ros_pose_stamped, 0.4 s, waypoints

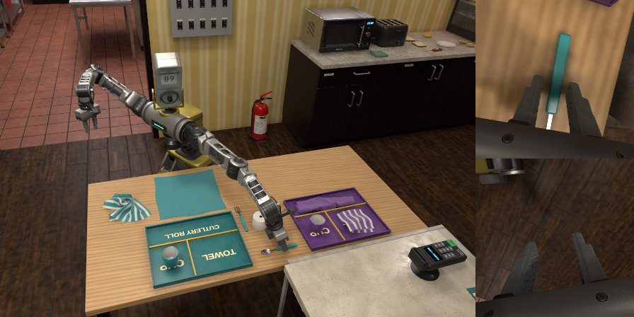R 345 -242 183, 0 0 -100, 99 16 0, 40. L 177 835 17, -23 28 -93, 54 83 12, 29. Base. Camera 1103 1323 1178, -63 -51 -58, -65 76 4
right_pose: {position: {x: 0.3449, y: -0.2416, z: 0.1825}, orientation: {x: 0.649, y: 0.761, z: 0.000, w: 0.002}}
right_gripper: {position: 0.0399}
left_pose: {position: {x: 0.1774, y: 0.8353, z: 0.0171}, orientation: {x: -0.271, y: -0.945, z: -0.104, w: 0.149}}
left_gripper: {position: 0.0286}
base: {forward: 0.0000, left: 0.0000, turn_left: 0.000}

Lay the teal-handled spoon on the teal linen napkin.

right_pose: {position: {x: 0.3449, y: -0.2410, z: 0.1826}, orientation: {x: 0.649, y: 0.761, z: 0.000, w: 0.002}}
left_pose: {position: {x: 0.1774, y: 0.8353, z: 0.0160}, orientation: {x: -0.271, y: -0.945, z: -0.104, w: 0.149}}
left_gripper: {position: 0.0236}
base: {forward: 0.0001, left: 0.0000, turn_left: 0.001}
